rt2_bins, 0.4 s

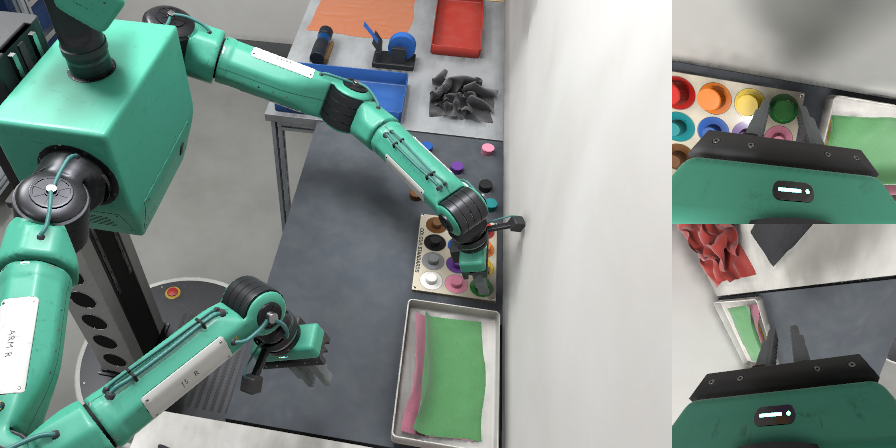R 511 -339 151, 42 1 -91, -91 -1 -42, 20. L 789 1 37, 34 0 -94, 0 -100 0, 41. Base. Camera 637 -818 1092, -13 65 -75, 98 19 0

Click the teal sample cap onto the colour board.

0 128 128 128 128 128 128 209 128 137 140 128 128 128 159 128 128 128
